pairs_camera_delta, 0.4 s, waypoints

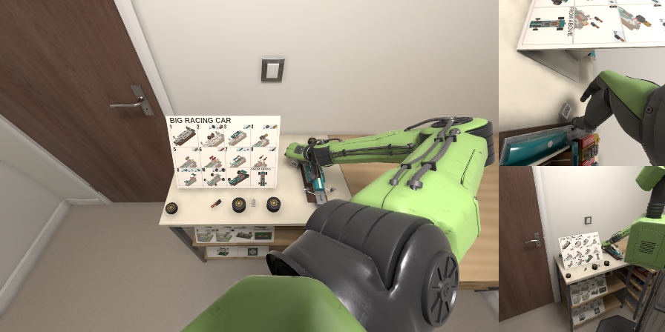R 204 -32 817, 27 20 94, -85 -42 33, 24, tips 15 20 124, 15 73 125, 6 43 74, -10 40 66. Base. Head -38 52. Camera 684, 0 -62 -79

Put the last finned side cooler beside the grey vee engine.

position x=+0 y=+27 z=+36 rotation rx=+0.1 ry=+0.1 rz=+0.0 grip=-1 thumb thumb_x=+0 thumb_y=+0 thumb_z=+0 index index_x=+0 index_y=+0 index_z=+0 middle middle_x=+0 middle_y=+0 middle_z=+0 ring ring_x=+0 ring_y=-1 ring_z=-1 | base forward=+0 left=+0 turn_left=+0.0
